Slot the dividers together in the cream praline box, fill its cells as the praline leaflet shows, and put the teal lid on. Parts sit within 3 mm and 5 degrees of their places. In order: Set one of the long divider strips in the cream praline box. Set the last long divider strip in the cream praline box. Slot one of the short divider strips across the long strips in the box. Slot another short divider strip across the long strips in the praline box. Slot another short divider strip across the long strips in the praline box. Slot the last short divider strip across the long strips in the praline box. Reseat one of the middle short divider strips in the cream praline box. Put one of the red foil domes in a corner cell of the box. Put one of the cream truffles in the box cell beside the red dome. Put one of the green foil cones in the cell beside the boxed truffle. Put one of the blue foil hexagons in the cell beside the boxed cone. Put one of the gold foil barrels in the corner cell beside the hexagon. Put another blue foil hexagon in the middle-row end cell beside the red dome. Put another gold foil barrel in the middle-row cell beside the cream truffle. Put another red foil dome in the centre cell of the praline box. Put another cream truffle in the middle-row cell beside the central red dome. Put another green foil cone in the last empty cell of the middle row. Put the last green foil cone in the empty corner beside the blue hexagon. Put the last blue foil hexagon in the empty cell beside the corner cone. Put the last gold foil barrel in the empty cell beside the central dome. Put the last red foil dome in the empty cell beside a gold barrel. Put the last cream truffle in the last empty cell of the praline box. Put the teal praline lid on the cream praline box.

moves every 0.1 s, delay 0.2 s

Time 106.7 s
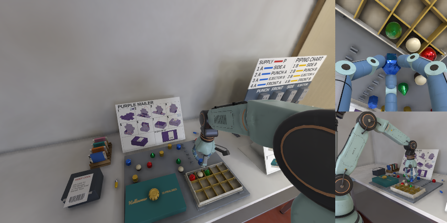C530 R550628349500600500408500462022t500482646i516509646m483510646e552525272

R524513494t500505498i494496497m505497497
R511515498t500504498i495497498m504497498
R503513499
R500508500500501499500
hold
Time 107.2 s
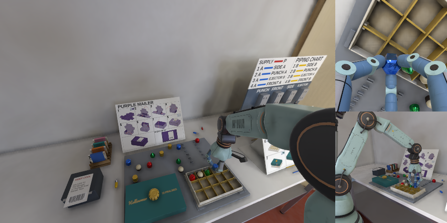C530 R562634346500600500407500464022t500482646i516509647m483510646e555525273

hold
hold
R500499500500498500500
R500500499500497500500
R500500499
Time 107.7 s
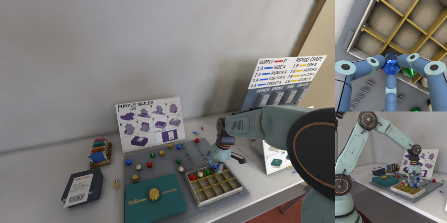C530 R561635346500600500407500463022t500482646i516509647m483510646e555525273

hold
hold
Rt500503499i496497498m503498499
Rt500501500i499499500m501499500
Rt500499500i501501500m499501500
Rt500497500i503502500m497502500
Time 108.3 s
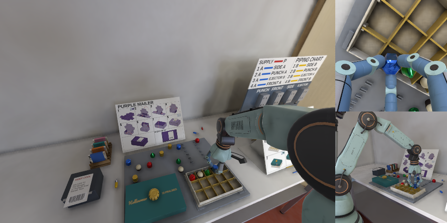C530 R562635346500600500408500462022t500481647i516509647m482510646e555525273

Rt500496500i503502500
hold
Ri502501500
Rt500499500
hold
hold
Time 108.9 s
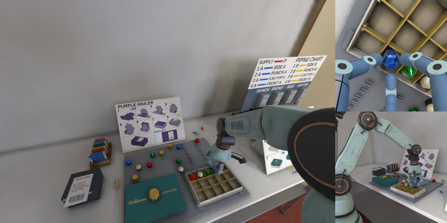C530 R561635346500600500408500462031t500476647i520512647m479512647e555525273

Rt500502499i497498499m502499499
R499499499500501500500t500506498i493496497m506497498
R499500499t500502499i498499499m501499499
Rt500503499i496497498m504498498
R500501500t500501501i501500501m501500501
Rt500501500i499499500m501499500
Rt500503499i496498499m504498499
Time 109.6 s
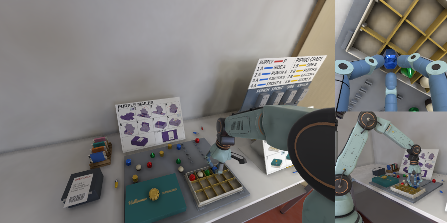C530 R561635346500600500407500463021t500481646i516509645m483510645e555525273

Rt500500501i500501500m500500501
Rt500502501i498500501m501499501
R500501500t500502502i499500502m501500502
R500502500t500501499i499499500m502499499
Rt500505498i494496497m507496497
Rt500501500i500499500m501499500
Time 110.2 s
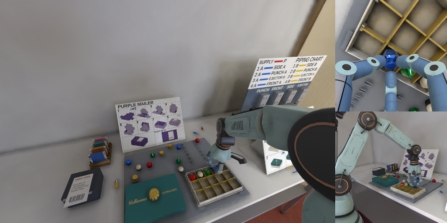C530 R561635346500600500407500463017t500483647i514509646m485509646e555525273

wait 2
Ri501501501
hold
R500500500500501500500t500499500
R500500500500505500500
R500500501500508500500
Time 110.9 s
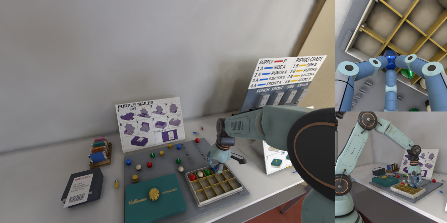C530 R561635346500600500407500463014t500485647i514508647m487507646e555525273

hold
R500500500500502500500
R500500500
hold
hold
